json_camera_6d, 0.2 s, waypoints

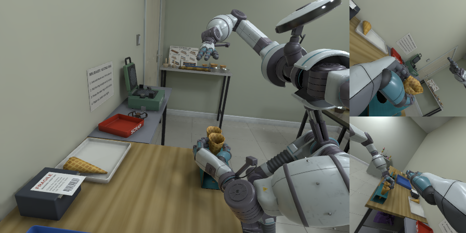R 146 -222 1011, -19 98 0, -25 -5 -97, 35, tips 72 128 92, 38 177 119, 6 190 126. L 147 103 749, 35 -32 88, 93 19 -30, 46, tips 20 -25 154, 30 -92 155, 6 -89 154. Base. Camera 494, 7 -92 -39
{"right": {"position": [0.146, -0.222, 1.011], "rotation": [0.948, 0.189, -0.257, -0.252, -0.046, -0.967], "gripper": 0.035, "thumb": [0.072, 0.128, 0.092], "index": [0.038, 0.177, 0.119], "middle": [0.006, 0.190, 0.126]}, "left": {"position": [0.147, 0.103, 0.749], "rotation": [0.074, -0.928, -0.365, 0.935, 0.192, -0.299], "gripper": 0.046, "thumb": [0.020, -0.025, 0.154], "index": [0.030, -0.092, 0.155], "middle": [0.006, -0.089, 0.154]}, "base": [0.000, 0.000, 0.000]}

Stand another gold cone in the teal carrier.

{"right": {"position": [0.146, -0.222, 1.011], "rotation": [0.948, 0.189, -0.257, -0.252, -0.046, -0.966], "gripper": 0.036, "thumb": [0.073, 0.128, 0.092], "index": [0.038, 0.177, 0.119], "middle": [0.006, 0.190, 0.126]}, "left": {"position": [0.147, 0.107, 0.751], "rotation": [0.074, -0.929, -0.363, 0.935, 0.191, -0.299], "gripper": 0.031, "thumb": [0.022, -0.030, 0.153], "index": [0.030, -0.087, 0.154], "middle": [0.006, -0.089, 0.154]}, "base": [0.000, 0.000, 0.000]}
